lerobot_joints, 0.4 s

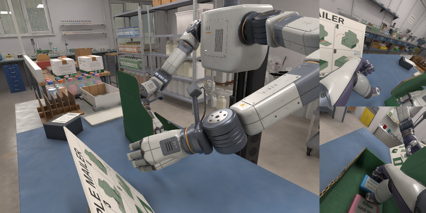R joints 43 3 -55 71 69 -65 -51, 497 140 22, -1 14 -99, -9 99 14, 43, tips 15 18 124, 22 76 126, 5 76 125, -12 76 122, -28 72 109. L joints 72 69 -99 81 -8 28 150, 602 321 146, 6 -85 -53, -100 -7 0, 49, tips 15 -15 124, 21 -79 125, 4 -78 125, -13 -79 122, -28 -81 109. Torso joints 777. Base. Camera 743 761 428, -37 -86 -35, -91 41 -5
{"right_j1.pos": 42.6, "right_j2.pos": 2.9, "right_j3.pos": -55.3, "right_j4.pos": 71.2, "right_j5.pos": 69.2, "right_j6.pos": -64.7, "right_j7.pos": -51.1, "right_grip.pos": 45, "right_thumb_x.pos": 15.1, "right_thumb_y.pos": 18.1, "right_thumb_z.pos": 124.4, "right_index_x.pos": 21.6, "right_index_y.pos": 76.0, "right_index_z.pos": 125.5, "right_middle_x.pos": 4.6, "right_middle_y.pos": 76.0, "right_middle_z.pos": 125.3, "right_ring_x.pos": -12.1, "right_ring_y.pos": 75.7, "right_ring_z.pos": 121.8, "right_little_x.pos": -27.6, "right_little_y.pos": 72.0, "right_little_z.pos": 109.5, "left_j1.pos": 71.7, "left_j2.pos": 68.7, "left_j3.pos": -98.6, "left_j4.pos": 81.1, "left_j5.pos": -7.6, "left_j6.pos": 27.8, "left_j7.pos": 150.3, "left_grip.pos": 51, "left_thumb_x.pos": 14.8, "left_thumb_y.pos": -14.9, "left_thumb_z.pos": 124.5, "left_index_x.pos": 21.1, "left_index_y.pos": -78.7, "left_index_z.pos": 125.0, "left_middle_x.pos": 4.0, "left_middle_y.pos": -78.5, "left_middle_z.pos": 125.1, "left_ring_x.pos": -12.8, "left_ring_y.pos": -79.1, "left_ring_z.pos": 121.7, "left_little_x.pos": -27.6, "left_little_y.pos": -80.9, "left_little_z.pos": 108.8, "t1.pos": 777.4, "forward.pos": 0.0, "left.pos": 0.0, "turn_left.pos": 0.0}

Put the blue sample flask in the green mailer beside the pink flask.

{"right_j1.pos": 42.6, "right_j2.pos": 2.9, "right_j3.pos": -55.3, "right_j4.pos": 71.2, "right_j5.pos": 69.1, "right_j6.pos": -64.7, "right_j7.pos": -51.1, "right_grip.pos": 52, "right_thumb_x.pos": 14.8, "right_thumb_y.pos": 14.7, "right_thumb_z.pos": 124.3, "right_index_x.pos": 21.6, "right_index_y.pos": 80.0, "right_index_z.pos": 125.5, "right_middle_x.pos": 4.5, "right_middle_y.pos": 78.6, "right_middle_z.pos": 125.3, "right_ring_x.pos": -12.1, "right_ring_y.pos": 79.8, "right_ring_z.pos": 121.8, "right_little_x.pos": -27.6, "right_little_y.pos": 77.0, "right_little_z.pos": 109.5, "left_j1.pos": 71.7, "left_j2.pos": 68.6, "left_j3.pos": -98.6, "left_j4.pos": 81.1, "left_j5.pos": -7.5, "left_j6.pos": 27.8, "left_j7.pos": 150.3, "left_grip.pos": 51, "left_thumb_x.pos": 14.8, "left_thumb_y.pos": -14.8, "left_thumb_z.pos": 124.5, "left_index_x.pos": 21.1, "left_index_y.pos": -78.7, "left_index_z.pos": 125.1, "left_middle_x.pos": 4.0, "left_middle_y.pos": -78.5, "left_middle_z.pos": 125.1, "left_ring_x.pos": -12.8, "left_ring_y.pos": -79.3, "left_ring_z.pos": 121.8, "left_little_x.pos": -27.6, "left_little_y.pos": -81.1, "left_little_z.pos": 108.8, "t1.pos": 777.4, "forward.pos": 0.0, "left.pos": 0.0, "turn_left.pos": 0.0}
